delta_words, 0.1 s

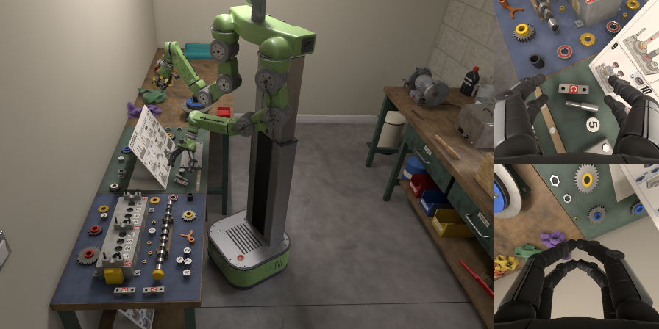R -451 908 2004, -34 93 17, -46 0 -89, 0, tips 18 -7 146, 18 6 146, -18 7 146, -18 -7 146. L -283 1121 1518, -27 76 -59, -90 1 43, 95, tips 19 55 146, 18 -55 147, -18 -55 147, -18 55 147. Base. Camera 2023, 3 58 81, 100 -5 0

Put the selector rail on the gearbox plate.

R away 2 cw 2t500502499i500496498m500497499r500503499 L left 7 down 19 away 19 tipnear 1 cw 9 tipleft 1t500499500i500500500m500500500r500500500 B500500500
